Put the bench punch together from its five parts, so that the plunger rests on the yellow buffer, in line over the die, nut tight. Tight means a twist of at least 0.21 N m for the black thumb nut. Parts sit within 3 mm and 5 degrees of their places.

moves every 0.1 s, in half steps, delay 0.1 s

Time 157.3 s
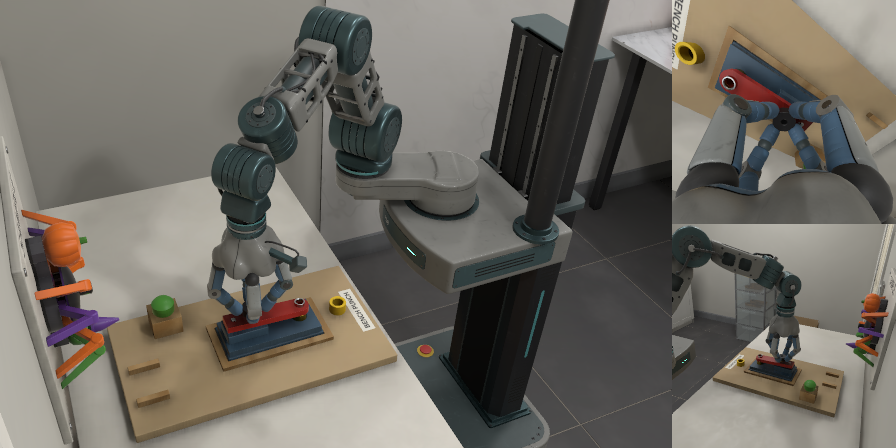C537 R472712470500600501400500491026t500478656i523500657m500522657r478500657e504622529

R501498498500620500500
R500498500500618500500
R501498498500618500500e500498503
R500498500499620502500
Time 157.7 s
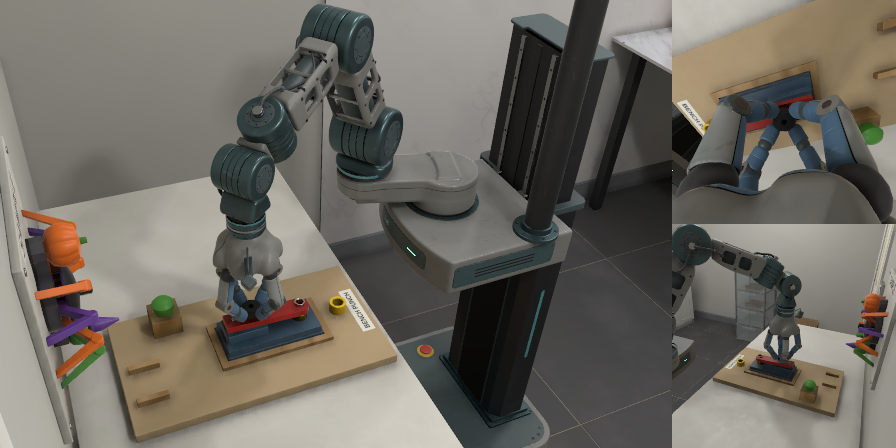C537 R472712470501600500429500571026t500478656i523500657m500522657r478500657e505620528

R500498500499620502500
R501498498500620500500
R498498499500612500500
R500498500500570500500
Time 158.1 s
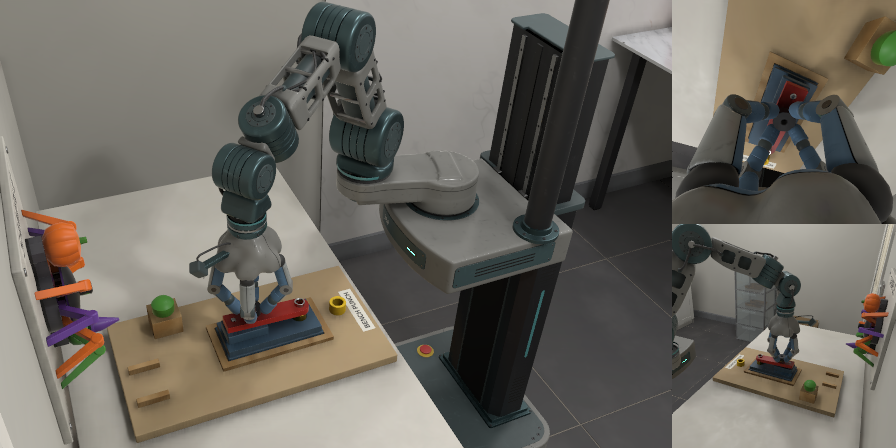C537 R472712470500600500509500600026t500478656i523500657m500522657r478500657e505620528

R500498500500526500500
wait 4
Rm499482491r517499492
Rm499482491r517499492
R500496500m499482490
Ri481499490m499482490
Ri481499490m499482490
Ri481499491m499482491r517499492
